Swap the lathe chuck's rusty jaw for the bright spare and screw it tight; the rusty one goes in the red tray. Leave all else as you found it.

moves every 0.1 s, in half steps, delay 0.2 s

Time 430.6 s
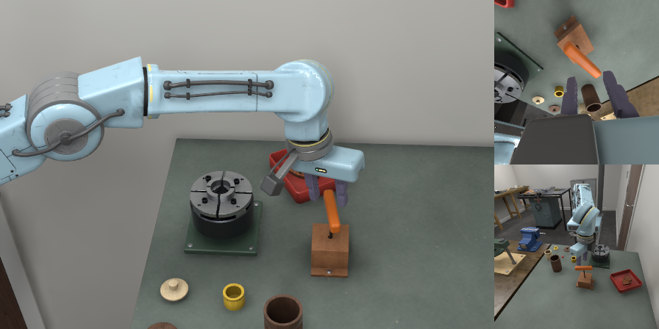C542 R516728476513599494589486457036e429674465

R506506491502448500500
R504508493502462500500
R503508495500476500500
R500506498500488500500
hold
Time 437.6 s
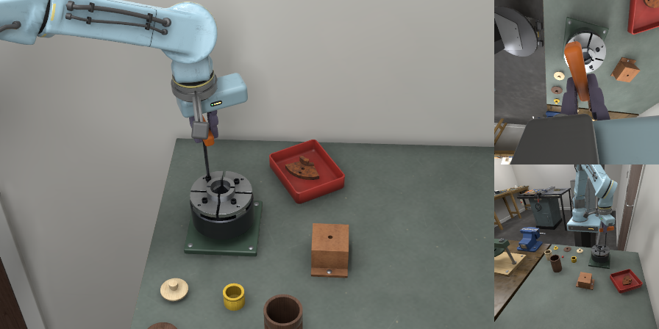C542 R470714498501600501591499542015e400634467

R501510502500484500500
R492510500502562500500
R488510499500598500500
R485510500500602502500e480490532
R486512505500606502500
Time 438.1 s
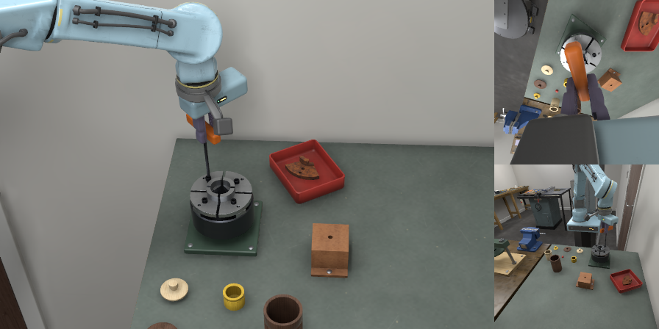C542 R471714498501600502585498553015e402635464

R486512507498606501500
R488512507497608503500
R491512510499608504500
R493512511500592502500
R497512505498550501500
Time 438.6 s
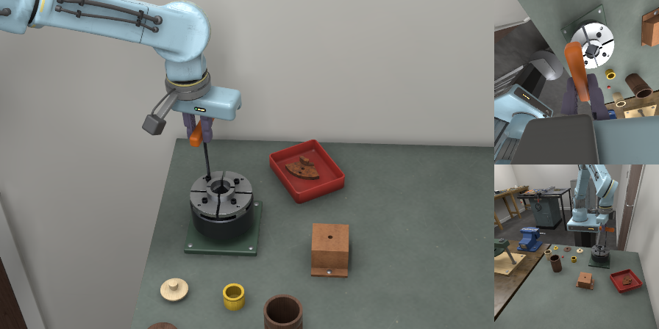C542 R467714500502600501591499458015e396633472

hold
hold
hold
R500512500498502501500
hold
